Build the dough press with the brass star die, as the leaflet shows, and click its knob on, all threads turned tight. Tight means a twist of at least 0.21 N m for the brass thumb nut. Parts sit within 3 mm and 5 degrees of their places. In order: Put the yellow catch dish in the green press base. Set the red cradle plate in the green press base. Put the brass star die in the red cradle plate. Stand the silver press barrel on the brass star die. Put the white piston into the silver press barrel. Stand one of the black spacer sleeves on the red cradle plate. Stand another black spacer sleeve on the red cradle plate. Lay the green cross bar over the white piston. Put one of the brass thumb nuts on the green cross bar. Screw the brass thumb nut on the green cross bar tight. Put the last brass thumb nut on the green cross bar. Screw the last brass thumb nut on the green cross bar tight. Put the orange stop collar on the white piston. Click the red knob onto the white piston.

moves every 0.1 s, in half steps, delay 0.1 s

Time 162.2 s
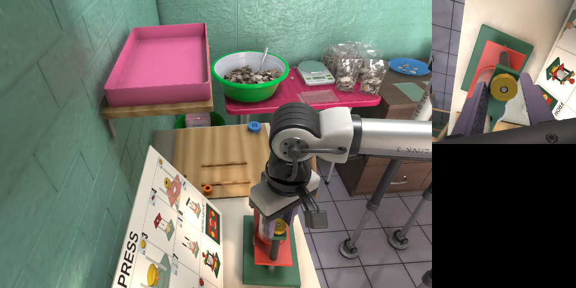C541 R524624327499600500416500446038e614563315

R500500500
R500500500500500500485
hold
R500500500
hold
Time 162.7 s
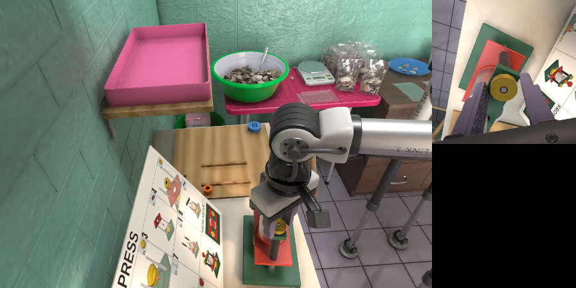C541 R524624327499600501416500445035e614563315

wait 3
R500500500500500500492
hold
hold
R500500500500548500500
R500500500500594500500
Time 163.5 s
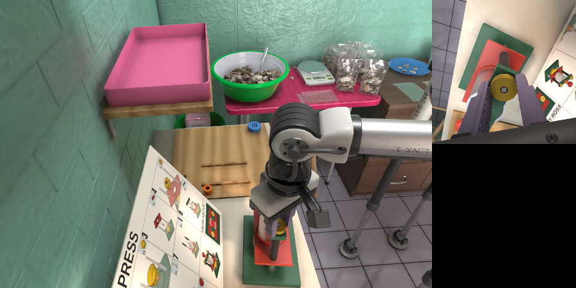C541 R524624327499600501411500455028e614563315

R500500500500614500500
R500500500500616500500
R500500500500616500500
R500500500500616500500
